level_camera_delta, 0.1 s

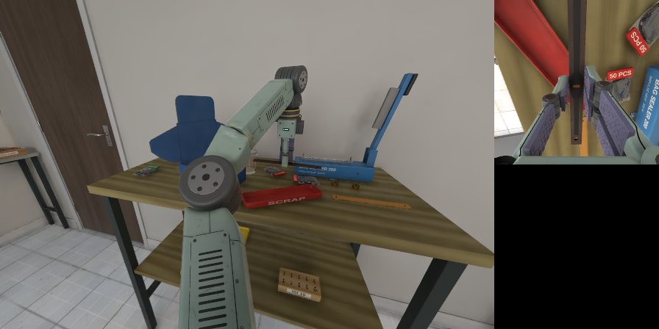R 132 182 537, 5 99 14, 33 -15 93, 18. Base. Camera 1386, 0 35 94, 100 0 0

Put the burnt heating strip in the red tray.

R500501500500499500494 B500500500
